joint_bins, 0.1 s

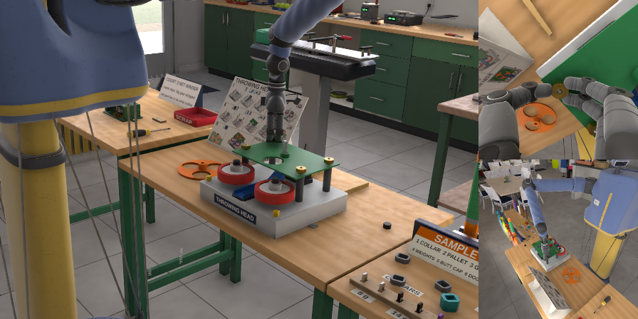R joints 96 29 -124 112 -59 -7 -63, 648 -128 920, 0 0 -100, -60 -80 0, 16, tips 0 -20 157, 15 18 159, -15 18 159. Torso joints 866. Base. Camera -515 -1518 1548, 55 75 -36, 81 -58 3

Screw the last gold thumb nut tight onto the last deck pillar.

127 129 131 128 125 127 162 2 128 128 128 128 128 128 128 128 128 128 128 128 128
